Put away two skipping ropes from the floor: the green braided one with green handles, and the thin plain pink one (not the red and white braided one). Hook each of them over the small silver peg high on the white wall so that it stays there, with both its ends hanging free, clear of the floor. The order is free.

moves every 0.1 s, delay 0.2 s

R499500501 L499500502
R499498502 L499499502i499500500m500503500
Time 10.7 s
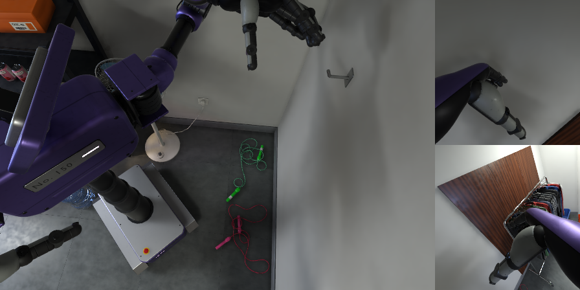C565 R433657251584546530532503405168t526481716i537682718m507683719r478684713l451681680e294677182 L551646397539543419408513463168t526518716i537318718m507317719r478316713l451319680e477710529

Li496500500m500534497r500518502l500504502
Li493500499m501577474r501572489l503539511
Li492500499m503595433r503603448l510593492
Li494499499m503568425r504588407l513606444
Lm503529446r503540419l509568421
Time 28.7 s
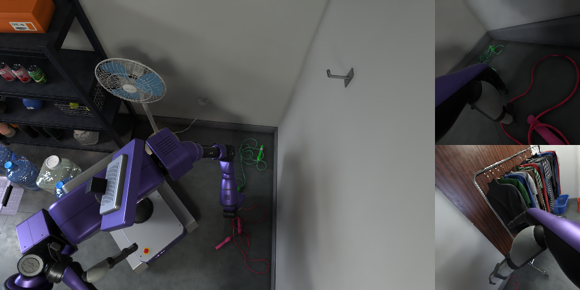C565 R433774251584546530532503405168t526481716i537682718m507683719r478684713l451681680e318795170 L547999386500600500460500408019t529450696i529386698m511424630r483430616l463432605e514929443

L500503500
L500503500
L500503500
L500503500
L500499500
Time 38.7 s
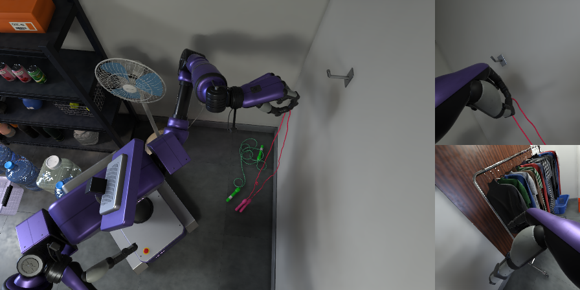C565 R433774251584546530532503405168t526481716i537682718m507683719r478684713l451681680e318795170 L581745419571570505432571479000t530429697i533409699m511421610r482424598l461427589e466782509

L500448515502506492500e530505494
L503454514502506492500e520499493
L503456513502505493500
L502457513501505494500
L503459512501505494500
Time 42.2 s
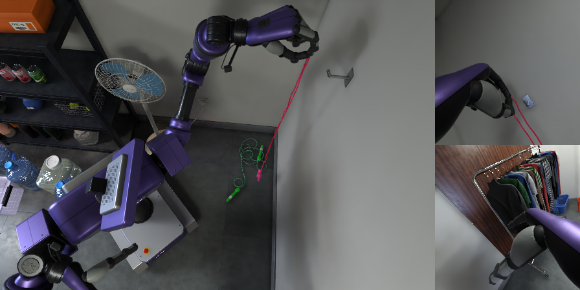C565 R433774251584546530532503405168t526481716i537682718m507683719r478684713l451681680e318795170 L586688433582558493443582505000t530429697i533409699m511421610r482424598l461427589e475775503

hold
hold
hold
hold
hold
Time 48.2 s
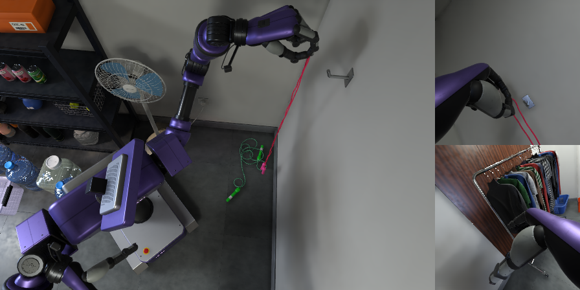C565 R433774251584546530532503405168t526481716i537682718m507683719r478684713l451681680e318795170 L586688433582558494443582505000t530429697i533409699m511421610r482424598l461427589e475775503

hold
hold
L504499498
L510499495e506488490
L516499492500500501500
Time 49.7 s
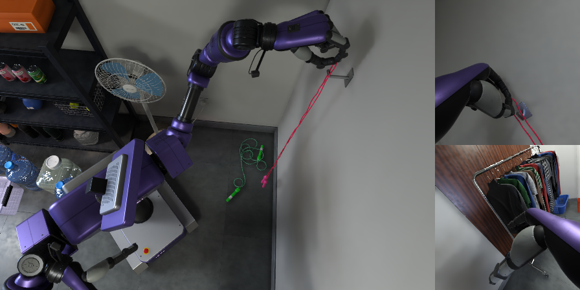C565 R433774251584545530532503405168t526481716i537682718m507683719r478684713l451681680e318795170 L612687425580560493441580506000t530429697i533409699m511421610r482424598l461427589e485767494

L508501483
L501506482
L497513486
L498519494e507507502
L499522500e508510504
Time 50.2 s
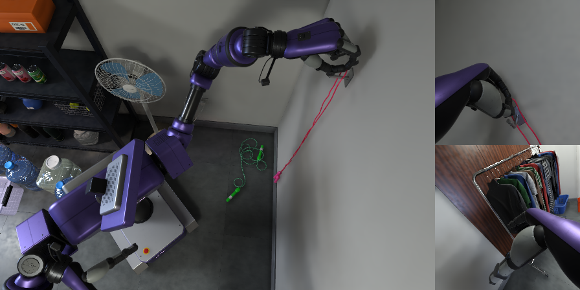C565 R433774251584546530532503405168t526481716i537682718m507683719r478684713l451681680e318795170 L617690417581558494442581505000t530429697i533409699m511421610r482424598l461427589e488767492

L499520502e509509502
L499516502e509505499
L499513501e507500496
L499509501e505497495
L498505502
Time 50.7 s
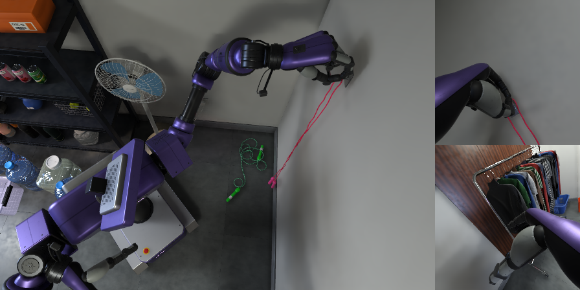C565 R433774251584546530532503405168t526481716i537682718m507683719r478684713l451681680e318795170 L617700417582557493444582505000t530429697i533409699m511421610r482424598l461427589e490776497

hold
L499499501500500501500
hold
hold
hold
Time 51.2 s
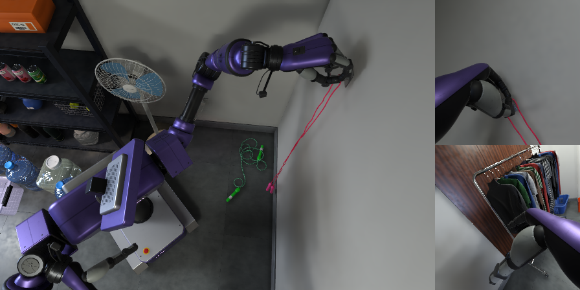C565 R433774251584546530532503405168t526481716i537682718m507683719r478684713l451681680e318795170 L617702417581558493442582505000t530429697i533409699m511421610r482424598l461427589e490776497

hold
hold
hold
hold
hold
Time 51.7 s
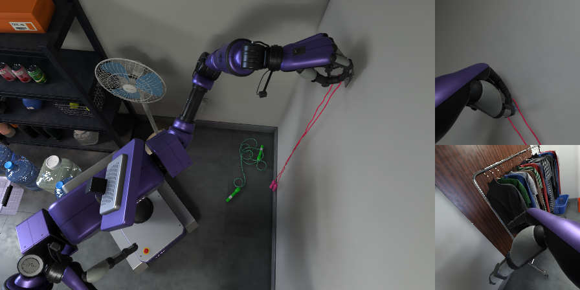C565 R433774251584546530532503405168t526481716i537682718m507683719r478684713l451681680e318795170 L617702417581558493442582505000t530429697i533409699m511421610r482424598l461427589e490776497

hold
hold
hold
Li503520488
Lt501486492i502513491m500501504r500501503l501501503
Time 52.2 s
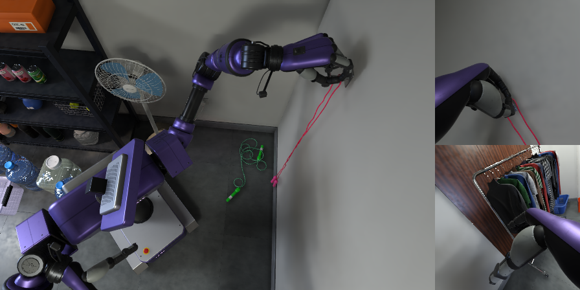C565 R433774251584546530532503405168t526481716i537682718m507683719r478684713l451681680e318795170 L617702417581558493442582505000t530429697i533409699m511421610r482424598l461427589e490776497

Lt499502497i499496496m500502512r501506506l501502506
Lt499514501i497483499m500500512r500504514l502505510
Lt499517501i497482500m500501508r500502508l501502508
Lt500517501m500500504r500500506
Lt500511499m499500504r500500504l501500503
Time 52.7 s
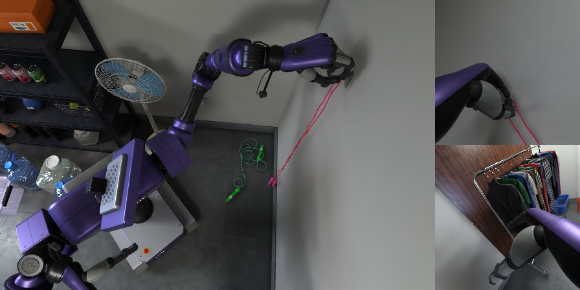C565 R433774251584546530532503405168t526481716i537682718m507683719r478684713l451681680e318795170 L617702417581558493442582505000t529436696i531399697m511423621r483430608l462431597e490776497

Lm499500504l501501504
Lt500502499m500500504r500500504l501501504
Lt501499499i500501500m500500504r500500503
Lt501497499
Lt501497500m500500503l500500501
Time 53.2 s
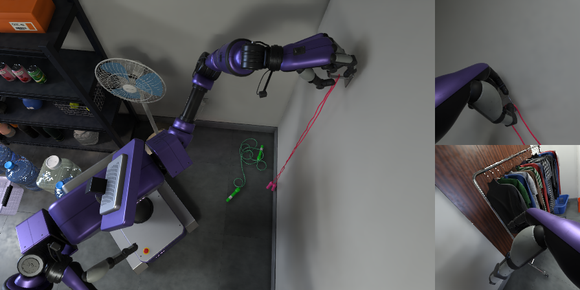C565 R433774251584546530532503405168t526481716i537682718m507683719r478684713l451681680e318795170 L617702417581558493442582505018t529451695i530389698m511424627r483429615l463432603e490776497

Lt501496500
Lm500500501
Lt501497501
Lt501497501
hold
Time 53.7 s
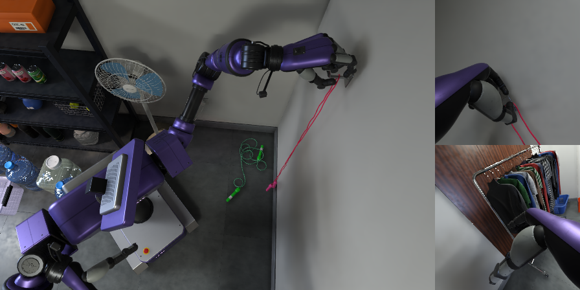C565 R433774251584546530532503405168t526481716i537682718m507683719r478684713l451681680e318795170 L617702417581558493442582505014t529447695i530390698m511424630r483429616l462432604e490776497

Lt500498500
hold
hold
L498500502
L494503502t500500499
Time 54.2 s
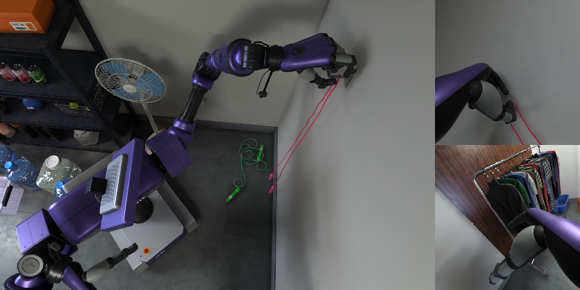C565 R433774251584546530532503405168t526481716i537682718m507683719r478684713l451681680e318795170 L617702417581558493442582505011t529445696i530390698m511424630r483429616l462432604e490776497

L490507502
L485511502
L480516501
L475523503
L472528505t501501500
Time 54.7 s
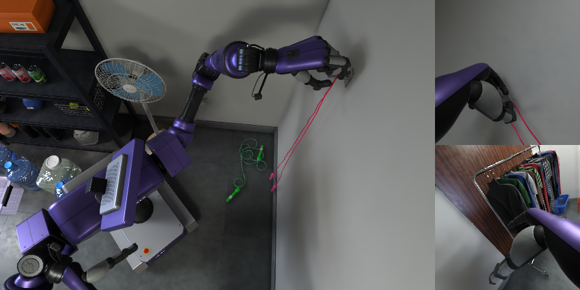C565 R433774251584546530532503405168t526481716i537682718m507683719r478684713l451681680e318795170 L611707416582557494443582505011t529444695i530390698m511423630r483429616l462432604e489781501

L468528505t500501500
L467527504e492508507
L469526505
L473524505
L477521504
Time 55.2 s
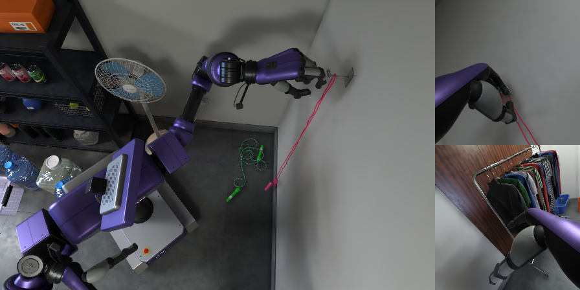C565 R433774251584546530533503406168t526481716i537682718m507683719r478684713l451681680e318796170 L595722417584554493446584504012t529445695i530390698m511424630r483429616l462432604e486798510

L481517504
L487510504
hold
hold
hold
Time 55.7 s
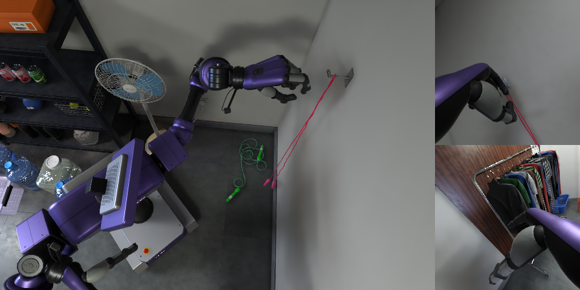C565 R433774251584546530532503405168t526481716i537682718m507683719r478684713l451681680e318795170 L587729418583556493444583504012t529445695i530390698m511424630r483429616l462432604e483802512

hold
hold
hold
L498499502
hold
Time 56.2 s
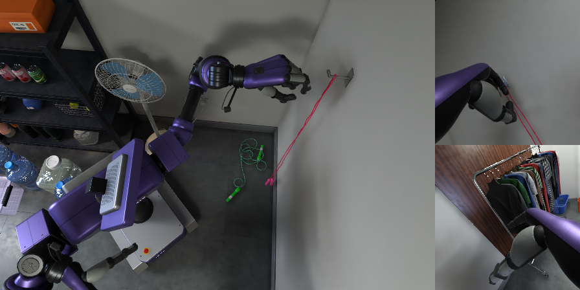C565 R433774251584546530532503405168t526481716i537682718m507683719r478684713l451681680e318795170 L587729418581558493442582505012t529445695i530390698m511424630r483429616l462432604e482801512

hold
L498499501
hold
hold
hold
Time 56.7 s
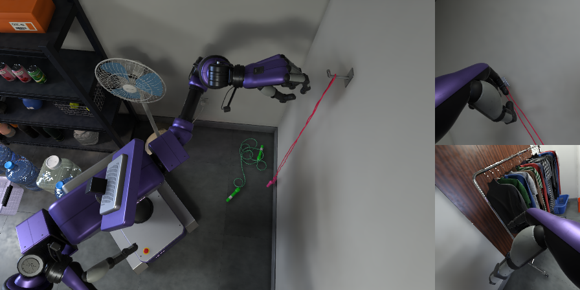C565 R433774251584546530532503405168t526481716i537682718m507683719r478684713l451681680e318795170 L586729419581558493442582505012t529445695i530390698m511424630r483429616l462432604e482801512

hold
hold
hold
hold
hold
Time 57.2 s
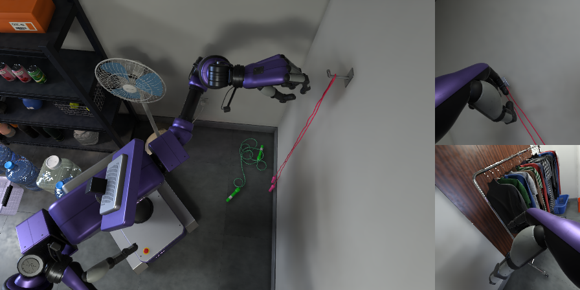C565 R433774251584546530532503405168t526481716i537682718m507683719r478684713l451681680e318795170 L586729419581558493442582505012t529445695i530390698m511424630r483429616l462432604e482801512

hold
hold
hold
hold
hold
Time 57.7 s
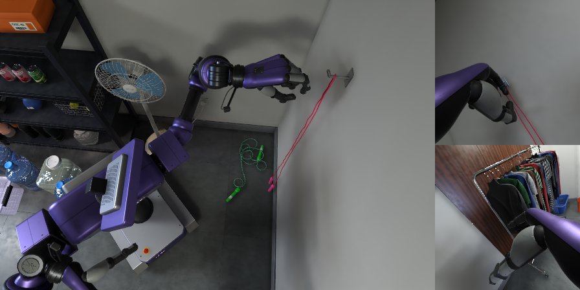C565 R433774251584546530532503405168t526481716i537682718m507683719r478684713l451681680e318795170 L586729419581558493442582505012t529445695i530390698m511424630r483429616l462432604e482801512

hold
hold
hold
hold
hold
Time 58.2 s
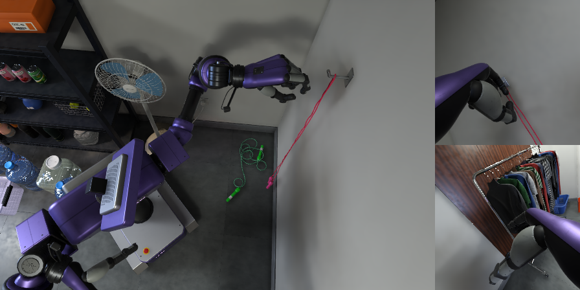C565 R433774251584546530532503405168t526481716i537682718m507683719r478684713l451681680e318795170 L586729419581558493442582505012t529445695i530390698m511424630r483429616l462432604e482801512

hold
hold
hold
hold
hold
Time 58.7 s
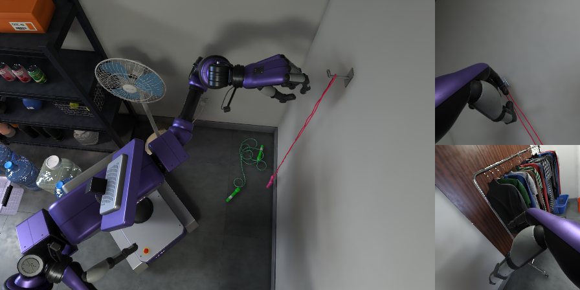C565 R433774251584546530532503405168t526481716i537682718m507683719r478684713l451681680e318795170 L586729419581558493442582505012t529445695i530390698m511424630r483429616l462432604e482801512

hold
hold
hold
hold
hold
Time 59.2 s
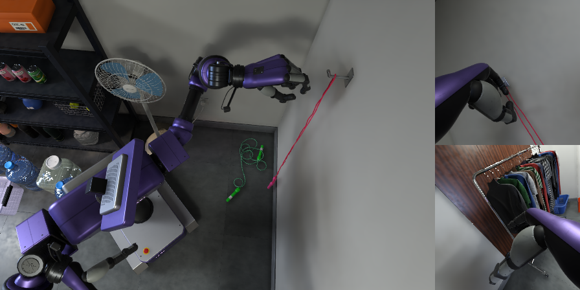C565 R433774251584546530532503405168t526481716i537682718m507683719r478684713l451681680e318795170 L586729419581558493442582505012t529445695i530390698m511424630r483429616l462432604e482801512

hold
hold
Le512494493
Le524499490
Le532503487
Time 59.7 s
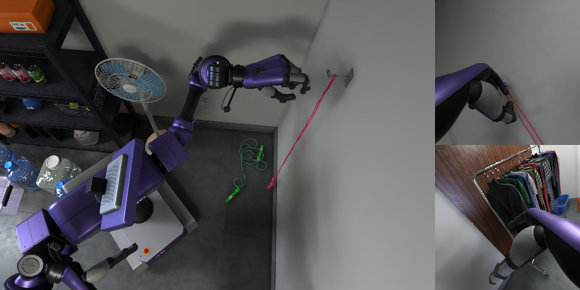C565 R433774251584546530532503405168t526481716i537682718m507683719r478684713l451681680e318795170 L586729419581558493442582505012t529445695i530390698m511424630r483429616l462432604e483801512

Le534504485
Le533503484
Le532502484
Le531501483
Le530502483
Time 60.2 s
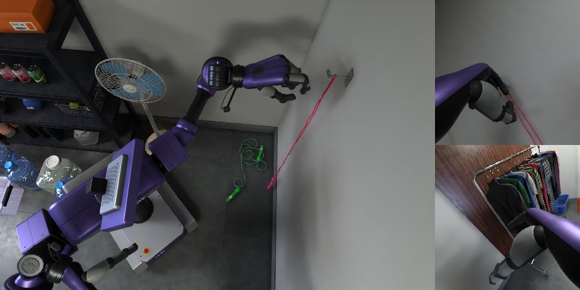C565 R433774251584545530532503405168t526481716i537682718m507683719r478684713l451681680e318795170 L586729419582557493443582505012t529445695i530390698m511424630r483429616l462432604e498808507

Le528500482
L500499501e525499483
Le524499483
Le523498482
Le521500484
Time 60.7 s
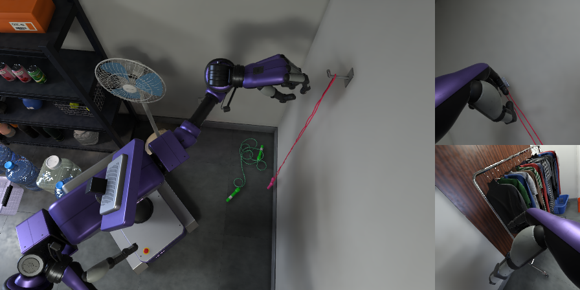C565 R433774251584545530532503405168t526481716i537682718m507683719r478684713l451681680e318795170 L586729418582557493443582505012t529445695i530390698m511424630r483429616l462432604e512812500

Le518499485
Le516499486
Le515498486
Le513499488
Le511499490
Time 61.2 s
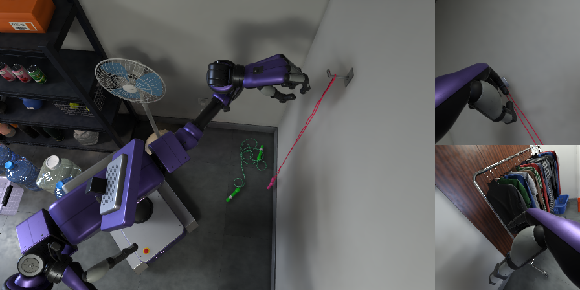C565 R433774251584546530532503405168t526481716i537682718m507683719r478684713l451681680e318795170 L586729418581558493443582505012t529445695i530390698m511424630r483429616l462432604e522815493

Le510498490
Le510498490
Le508499492
Le507498492
L499503508501501501500
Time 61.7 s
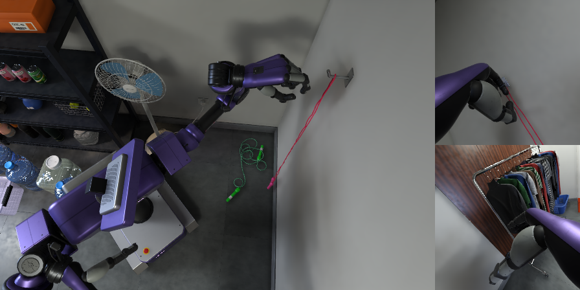C565 R433774251584546530532503405168t526481716i537682718m507683719r478684713l451681680e318795170 L586729419581558493443582505012t529445695i530390698m511424630r483429616l462432604e528816488

L499508521503504501500
L501512533504506500500
L504515539503505498500
Re500511496 L506515538502502496500e530539464
L507517538500498495500e524539467
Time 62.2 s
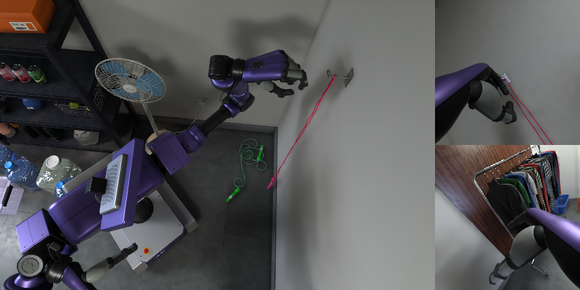C565 R433774251584545530532503405168t526481716i537682718m507683719r478684713l451681680e318795170 L587733428581558490444582512012t529445695i530390698m511424630r483429616l462432604e535824482

L509521540497493494500e520542467
L511525541495491494500e520543460
L513529539494489495500e518545457
L512534536491488497500
L511540533489488498500
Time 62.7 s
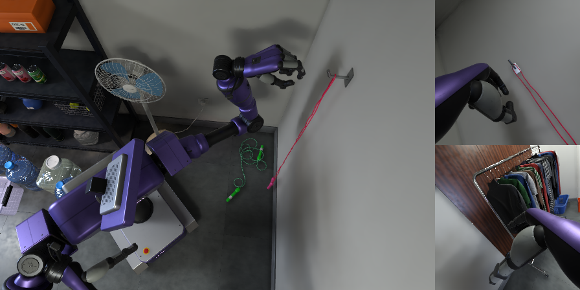C565 R433774251584546530532503405168t526481716i537682718m507683719r478684713l451681680e318795170 L593746451590543492457590502012t529445695i530390698m511424630r483429616l462432604e552853455

L512545533487487499500
L513553534483487501500
L514558535480486504500
L514563537479485506500
L514565537479484508500
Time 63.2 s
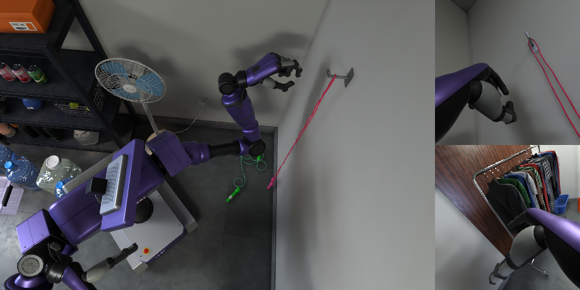C565 R433774251584546530532503405168t526481716i537682718m507683719r478684713l451681680e318795170 L600772470593538499464587466012t529445695i530390698m511424630r483429616l462432604e556878428

L514566536480484511500
L513567535482484513500
L510568533485483515500
L508568531487483516500
L506569527489484517500
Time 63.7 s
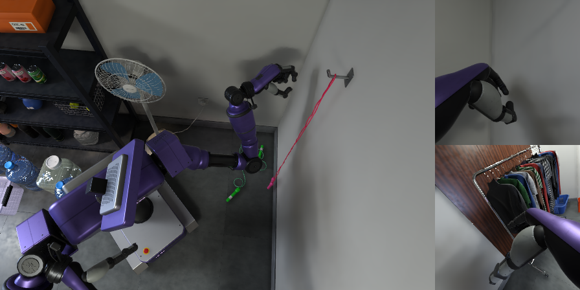C565 R433774251584546530532503405168t526481716i537682718m507683719r478684713l451681680e318795170 L606810490585553506467561428012t529445695i530390698m511424630r483429616l462432604e552895410

L503570524492486518500e481531487
L501572521494487519500e479533490
L499573519496488520500e478533491
L498574515498490521500e477533491
L496574512499492521500e474533492
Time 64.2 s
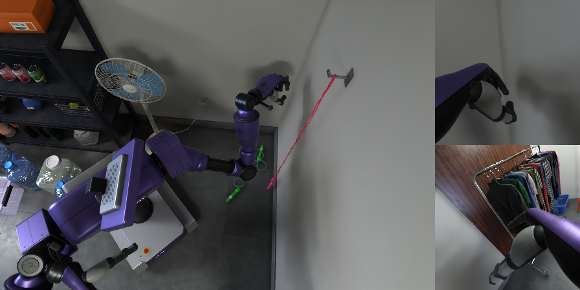C565 R433774251584546530532503405168t526481716i537682718m507683719r478684713l451681680e318795170 L606851503563577513472538412012t529445695i530390698m511424630r483429616l462432604e544909404

L494575511500494520500e472534492
L493575509500496520500e471533492
L493576507500498519500e470532492
L492576505500499518500e469531491
L492577504500500517500e468531491
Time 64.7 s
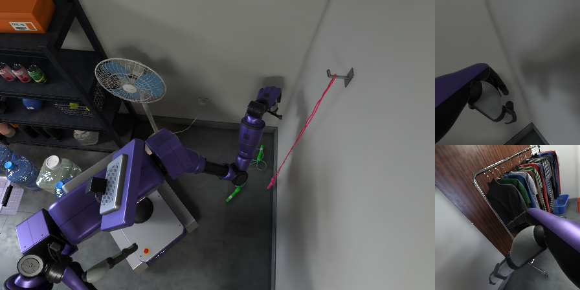C565 R433774251584545530532503405168t526481716i537682718m507683719r478684713l451681680e318795170 L601893508530594516469525408012t529445695i530390698m511424630r483429616l462432604e530924402

L491577502499502515500e467529491
L491577500499503514500e467527490
L490577499498503512500e467524489
L490578497497503511500e468522489
L490578497497503509500e469520489
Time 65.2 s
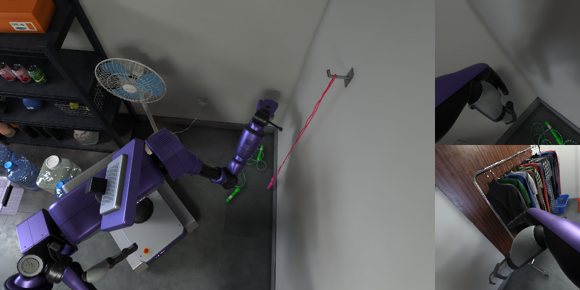C565 R433774251584546530532503405168t526481716i537682718m507683719r478684713l451681680e318795170 L594936508503599512460512409012t529445695i530390698m511424630r483429616l462432604e515938399

L490578495496503507500e470519488
L490578493496503506500
L490578492496503505500
L491577491496502503500
L491577490496501501500
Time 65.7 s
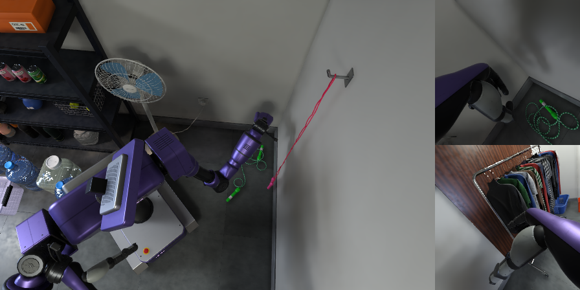C565 R433774251584545530532503405168t526481716i537682718m507683719r478684713l451681680e318795170 L588979505488599503454497411012t529445695i530390698m511424630r483429616l462432604e501947395

L492578490496501500500
L493579490497501498500
L494578491499501496500
L493577490500501495500
L493574490501500493500
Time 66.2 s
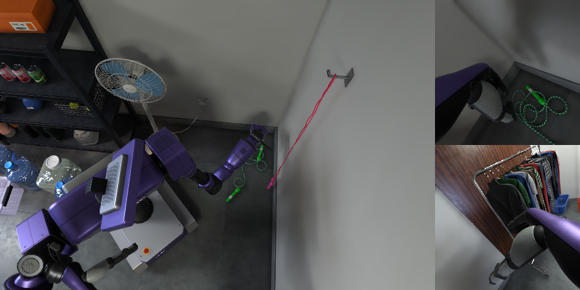C565 R433774251584546530532503405168t526481716i537682718m507683719r478684713l451681680e318795170 L583999500485599494452488413012t529445695i530390698m511424630r483429616l462432604e489952394

L494568490502500492500
L493560490504501492500
L493550490504502492500
L493541490504502493500
L495531491503502494500
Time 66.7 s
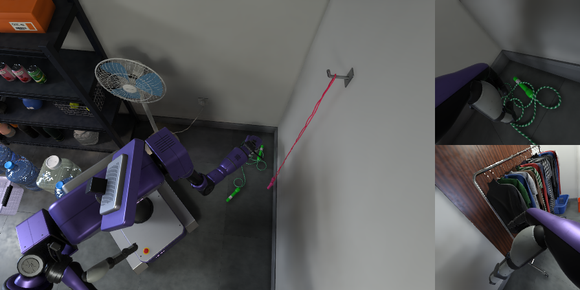C565 R433774251584546530532503405168t526481716i537682718m507683719r478684713l451681680e318795170 L580999495493600496449493414012t529445695i530390698m511424630r483429616l462432604e476957393

L496523493503501495500
L498511496502500496500
L501502497
hold
hold
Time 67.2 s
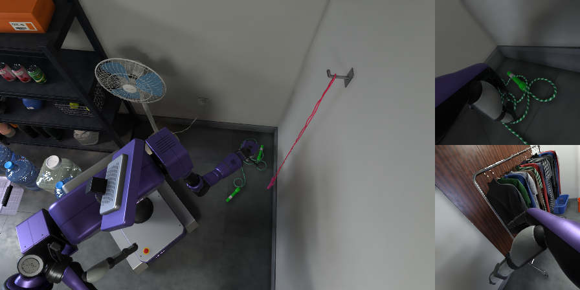C565 R433774251584546530532503405168t526481716i537682718m507683719r478684713l451681680e318795170 L578999493499600500448499415012t529445695i530390698m511424630r483429616l462432604e470958392

hold
hold
L501499499
L502500498
L502500499
L501500500
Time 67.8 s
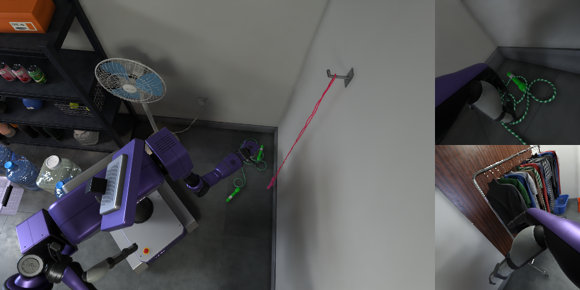C565 R433774251584546530532503405168t526481716i537682718m507683719r478684713l451681680e318795170 L578999492499600500448499415012t529445695i530390698m511424630r483429616l462432604e470958391

hold
hold
L504504498
L509509495500501500500
L510514495e514496500
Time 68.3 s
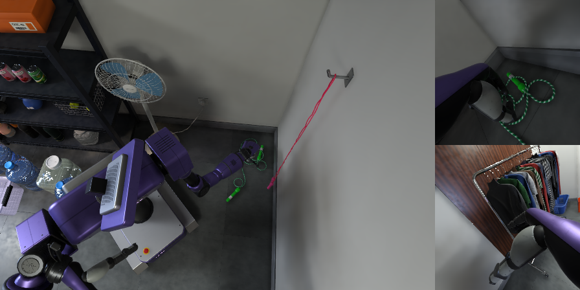C565 R433774251584546530532503405168t526481716i537682718m507683719r478684713l451681680e318795170 L580999492500600500448499415012t529445695i530390698m511424630r483429616l462432604e471958392

L507516497e513496501
L503517498e509498503
L500517499e506499503
L499514500e505499502
L500510501e504499502
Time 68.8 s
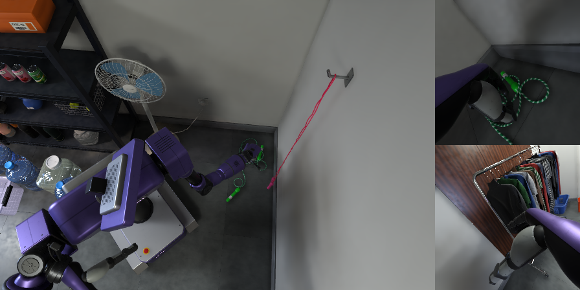C565 R433774251584546530532503405168t526481716i537682718m507683719r478684713l451681680e318795170 L583999490499600499447499415012t529445695i530390698m511424630r483429616l462432604e476957394

L500507500e504499501
L499505500e503499500
L499502500e503499499
Le502499499
hold
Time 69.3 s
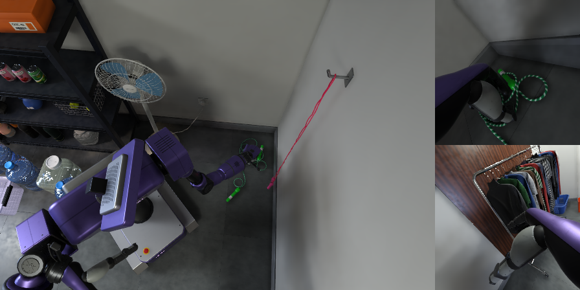C565 R433774251584546530532503405168t526481716i537682718m507683719r478684713l451681680e318795170 L583999490499600500447499415012t529445695i530390698m511424630r483429616l462432604e477957396

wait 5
L499500501t500495500i500505500
hold
L499499500
Lt500498500i501505500
Li501505500
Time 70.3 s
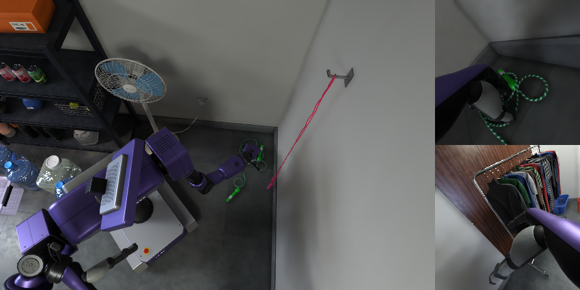C565 R433774251584546530532503405168t526481716i537682718m507683719r478684713l451681680e318795170 L583999490499600500447500415006t529441695i530394698m511424630r483429616l462432604e477957396

Lt500499500i501505500
Lt500498501i500505500
Lt500497501i500505500
Lt500496500i500505500
Lt500495500i501506500
